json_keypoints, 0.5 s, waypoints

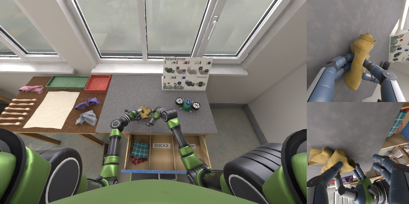R 447 43 810, -8 65 -76, -99 4 14, 70, tips 0 -44 146, 12 43 147, -12 43 147. L 507 94 790, 51 -51 -69, 49 -49 72, 14, tips 0 16 145, 12 -14 148, -12 -16 146. Base. Head 0 57. Camera 102 1 1601, 54 0 -84, 0 -100 0
{"right": {"points": [457.6, -35.0, 901.1, 491.7, 40.9, 803.7, 403.1, 44.5, 816.7], "thumb": [0.0, -44.1, 146.1], "index": [11.5, 42.6, 146.9], "middle": [-11.5, 42.5, 146.6]}, "left": {"points": [446.3, 155.8, 873.1, 515.3, 86.2, 801.8, 498.8, 102.7, 777.7], "thumb": [0.0, 15.6, 145.5], "index": [11.5, -13.9, 147.6], "middle": [-11.5, -16.3, 145.7]}, "base": [0.0, 0.0, 0.000], "head": [0.002, 0.999]}

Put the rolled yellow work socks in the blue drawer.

{"right": {"points": [447.3, -54.3, 915.1, 482.2, 21.0, 817.6, 393.7, 25.2, 830.2], "thumb": [0.0, -44.1, 145.1], "index": [11.5, 42.9, 146.9], "middle": [-11.5, 42.6, 146.5]}, "left": {"points": [452.2, 150.6, 893.7, 512.3, 88.3, 810.0, 501.8, 99.2, 796.8], "thumb": [0.0, -2.2, 137.6], "index": [11.5, 2.1, 141.1], "middle": [-11.5, -5.3, 141.7]}, "base": [0.2, 0.0, 0.000]}
